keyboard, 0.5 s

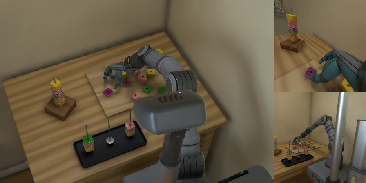R -88 1302 1064, -32 87 -39, -77 0 64, 27, tips 13 12 105, 13 66 105, 5 36 62. Base. Camera 1368, 1 79 62, 100 -2 0

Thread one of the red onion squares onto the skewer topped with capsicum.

> a7 f33 s9
